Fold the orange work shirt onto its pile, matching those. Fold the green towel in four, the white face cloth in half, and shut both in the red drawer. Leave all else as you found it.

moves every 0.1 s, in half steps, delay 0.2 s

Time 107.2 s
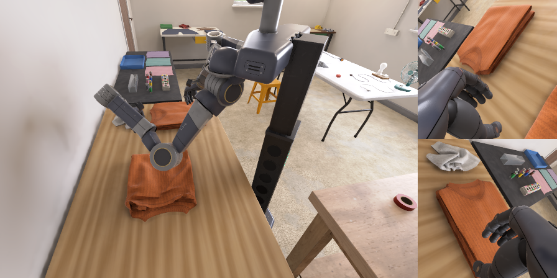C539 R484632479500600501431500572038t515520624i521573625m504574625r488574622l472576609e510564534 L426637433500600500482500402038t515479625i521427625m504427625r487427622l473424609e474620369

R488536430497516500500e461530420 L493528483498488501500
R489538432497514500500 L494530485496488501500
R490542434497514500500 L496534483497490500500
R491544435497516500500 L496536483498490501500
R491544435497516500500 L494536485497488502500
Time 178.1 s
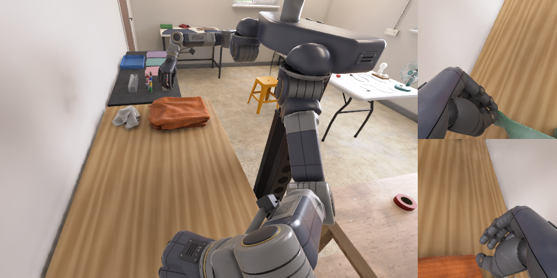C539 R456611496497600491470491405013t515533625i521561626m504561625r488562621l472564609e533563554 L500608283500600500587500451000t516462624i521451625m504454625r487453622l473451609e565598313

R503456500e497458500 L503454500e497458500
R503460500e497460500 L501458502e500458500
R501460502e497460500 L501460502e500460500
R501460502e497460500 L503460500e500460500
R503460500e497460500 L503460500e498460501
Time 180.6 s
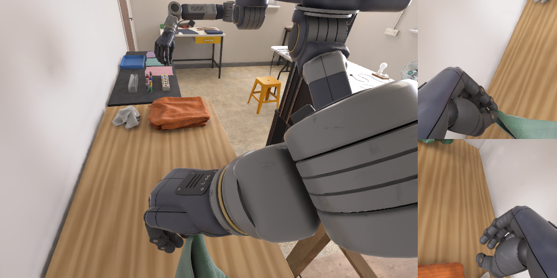C539 R456580495497600491470491405013t515533625i521561626m504561625r488562621l472564609e533531554 L499567284493600503588508453000t516462624i521451625m504454625r487453622l473451609e569561311

L496410537511492522500e508488494
L494414543511492522500e499496498
L492422552509492520500e498504501
L489428561509490520500
L483438570507488517500
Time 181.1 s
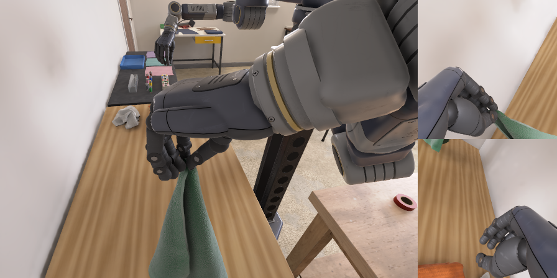C539 R456580495497600491470491405013t515533625i521561626m504561625r488562621l472564609e533531554 L497543293474596510588528462000t516462624i521451625m504454625r487453622l473451609e573556309

L475448576504488512500
L469458581504488509500
L464462581504490509500e483498500
L464466581503490508500e480492497
L465470583503490508500e475490496
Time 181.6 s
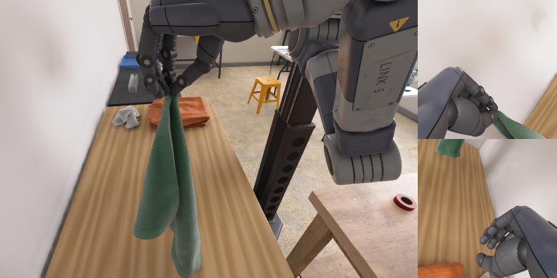C539 R456580495497600491470491405013t515533625i521561626m504561625r488562621l472564609e533531554 L490528313460591511587541473000t516462624i521451625m504454625r487453622l473451609e570558310

L464472584503492508500e469488495
L464474584501492509500e465482495
L465478586501490509500e461480496
L466482587503490508500e458476496
L466484587504490509500e452472497
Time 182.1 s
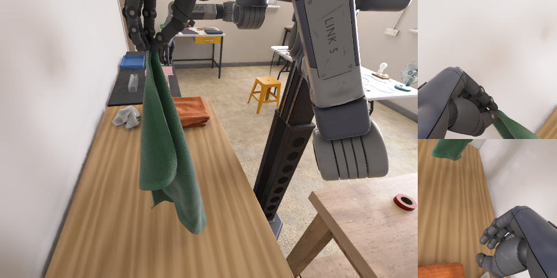C539 R456580495497600491470491405013t515533625i521561626m504561625r488562621l472564609e533531554 L479520336453588509586547481000t516461624i521451625m504454625r487453622l473451609e563554308

L467488589504490509500e448470500
R503498500 L468494591502490506500
L470498590501490504500
L471500591501490504500
L471498591501492504500
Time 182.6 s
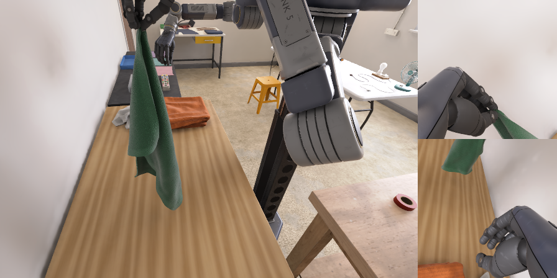C539 R456580495497600491470491405013t515533625i521561626m504561625r488562621l472564609e533531554 L469518361447585505584553490000t516461624i521451625m504454625r487453622l473451609e549545308

L471498591501492504500e415446533
L471498591501490504500e413440544
L474498592501490504500e413442557
L477498589501490502500e415450567
L481498577501490502500e431460561
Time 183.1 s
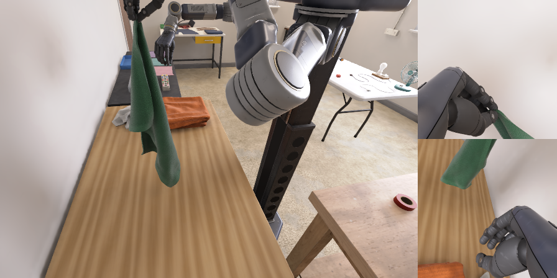C539 R456580496497600491470491405013t515533625i521561626m504561625r488562621l472564609e533531554 L460518386444583501583556498000t516461624i521451625m504454625r487453622l473451609e526531316

L485498559500492503500e451468552
L493500539
L499500523501498502500
L501498509
L503498500
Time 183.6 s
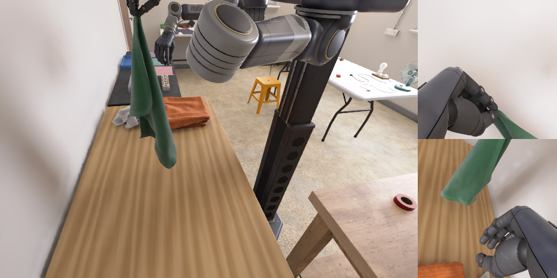C539 R456580496497600491470491405013t515533625i521561626m504561625r488562621l472564609e534531554 L455518403443582497582557503000t516461624i521451625m504454625r487453622l473451609e510521331

hold
hold
hold
hold
L505498497
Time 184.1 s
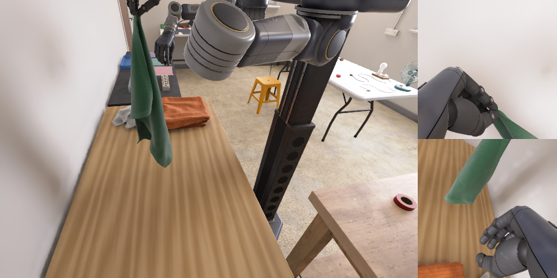C539 R456580496497600491470491405013t515533625i521561626m504561625r488562621l472564609e534531554 L455518404442582497582558503000t516461624i521451625m504454625r487453622l473451609e509520333

hold
hold
L505500497
hold
hold
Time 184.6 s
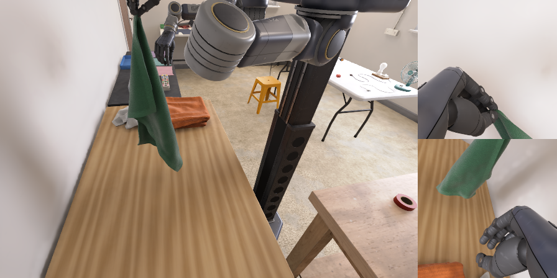C539 R456580496497600491470491405013t515533625i521561626m504561625r488562621l472564609e534531554 L455518404442582497582558503000t516461624i521451625m504454625r487453622l473451609e509520333

L503498498
hold
L504498499
L508498514
L509500533
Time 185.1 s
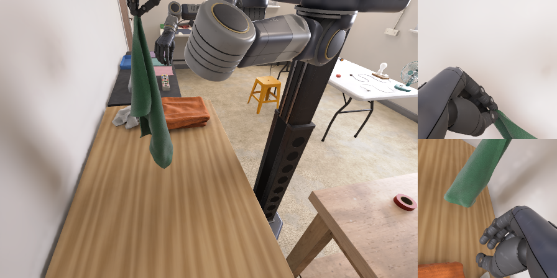C539 R456580496497600491470491405013t515533625i521561626m504561625r488562621l472564609e534531554 L455518404443582497582558503000t516461624i521451625m504454625r487453622l473451609e509520333

L513502557
L517504576500498497500e461474569
L520506584e462472578
L521510583e468480579
L524516579500500497500e473488580
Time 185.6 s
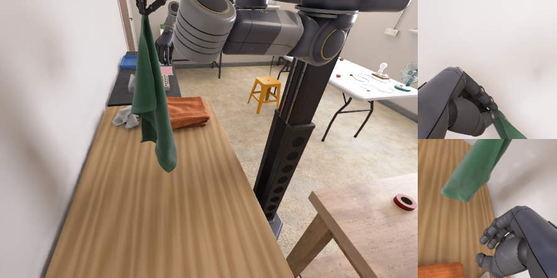C539 R456580496497600491470491405013t515533625i521561626m504561625r488562621l472564609e534531554 L458519418444582497582557504000t516461624i521451625m504454625r487453622l473451609e502517344

L527524569
L532542539500502493500e488508542
L534558503500502490500e501498502
L532564473502500489500e512478462
L527566454502500489500e521470446
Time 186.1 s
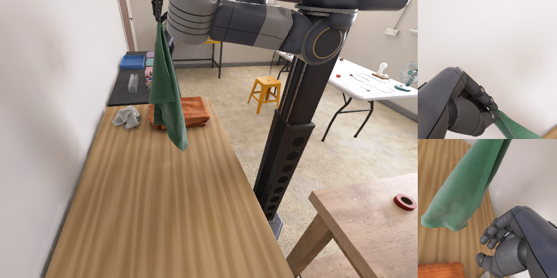C539 R456581496497600491470491405013t515533625i521561626m504561625r488562621l472564609e533531554 L465529434448585497585552503000t516461624i521451625m504454625r487453622l473451609e496514362

L522566448502500489500e520494445
L521564446501500487500e516522447
L520562445501500487500e519536443
L517558441500500490500e525536438
L518556439500500490500e532534431
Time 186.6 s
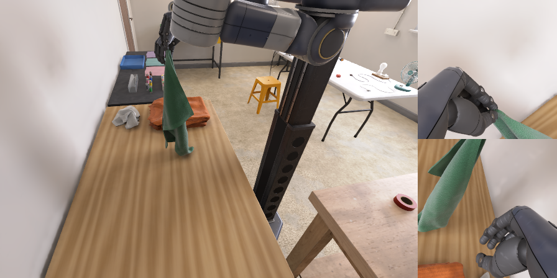C539 R456580496497600491470491405013t515533625i521561626m504561625r488562621l472564609e534531554 L471547421457590498590543504000t516461624i521451625m504454625r487453622l473451609e501514346

L518554436500500490500e540528432
L520552435500500490500
L519554433499500491500
L517554434500500493500
L517554437501500492500e572542435
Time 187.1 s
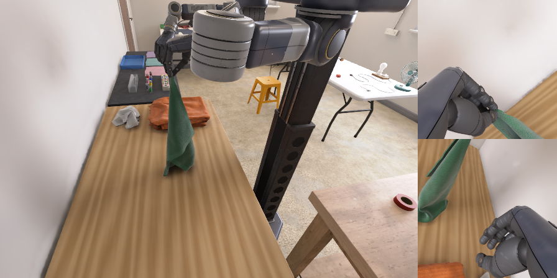C539 R456580496497600491470491405013t515533625i521561626m504561625r488562621l472564609e534531554 L475561406465594498593535504000t516461624i521451625m504454625r487453622l473451609e510521331

L517554437501500492500e580534436
L516554435499500491500
L517554434499500491500
L517554434501500492500e594508456
L514552434501500492500e594504463
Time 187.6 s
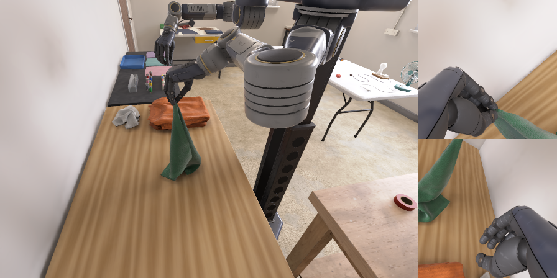C539 R456580496497600491470491405013t515533625i521561626m504561625r488562621l472564609e534531554 L479578386473596498596527504000t516461623i521450625m504454625r487453622l473451609e535531311

L514552434500498493500e587500471
L516552435500498493500e583496476
L516552435500500493500e579494484
L516554432500500493500e572486488
L516550435500500493500e560486495
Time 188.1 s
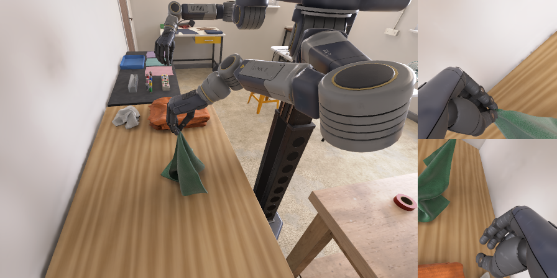C539 R456580496497600491470491405013t515533625i521561626m504561625r488562621l472564609e533531554 L483593369480598499598520505000t516460623i521450625m504454625r487453622l473451609e558531303

L515542445501500494500e549490497
L512534458501500494500
L508524470
L505514479
hold
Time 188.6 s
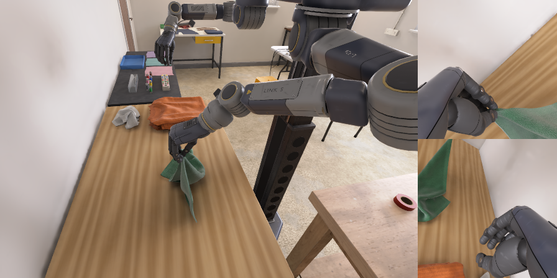C539 R456580495497600491470491405013t515533625i521561626m504561625r488562621l472564609e533531554 L486604355485599499599515504000t516460623i521450625m504454625r487453622l473451609e570529303

L503500498
hold
hold
hold
hold
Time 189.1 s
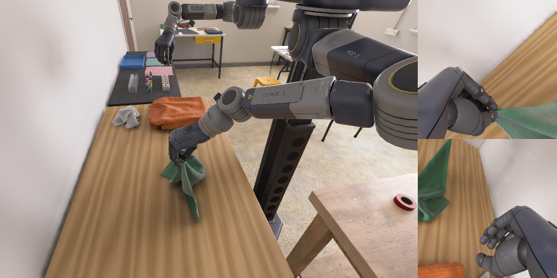C539 R456580496497600491470491405013t515533625i521561626m504561625r488562621l472564609e533531554 L487605354485599499599515504000t516460623i521450625m504454625r487453622l473451609e572529303

L501498502
hold
L501500502
hold
hold
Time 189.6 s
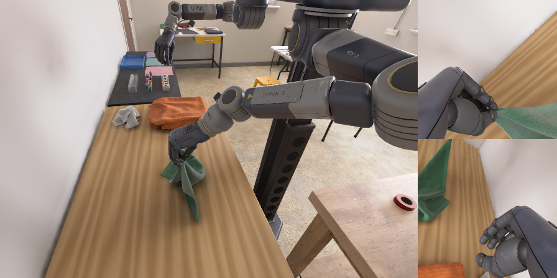C539 R456580496497600491470491405013t515533625i521561626m504561625r488562621l472564609e533531554 L486605354485599499599515505000t516460623i521450625m504454625r487453622l473451609e571529303

L502498499
hold
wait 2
R502508486500502500500t500499500i500501500m500501500r500501500l500501500
R502518472500506500500t500490500i500509500m500510500r500510500l500509500
R503532452500508500500t500487500i500513500m500513500r500511500l500513500
